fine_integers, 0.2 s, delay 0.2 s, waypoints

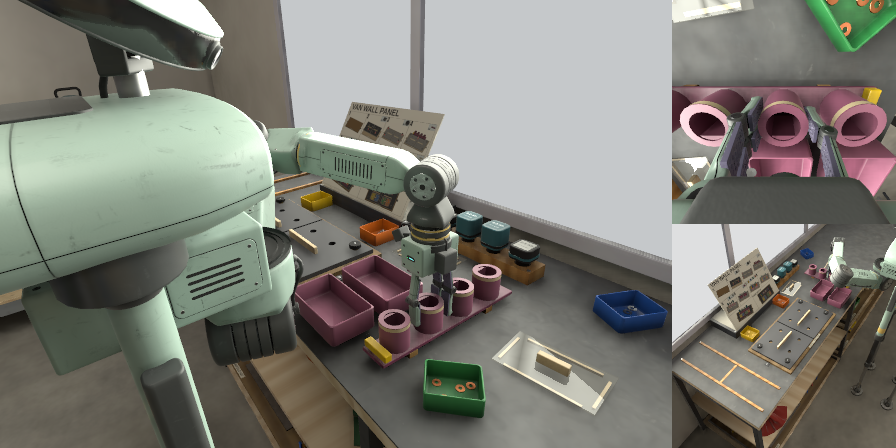R 538 -26 59, 0 0 -100, -100 1 0, 52. Base. Camera 96 -447 514, 48 77 -42, 83 -55 -7
53805,-2560,5856,-22045,22365,-11,5190,0,0,0

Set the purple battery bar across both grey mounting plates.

53805,-2560,8856,-22044,22347,62,4036,1,-30,0
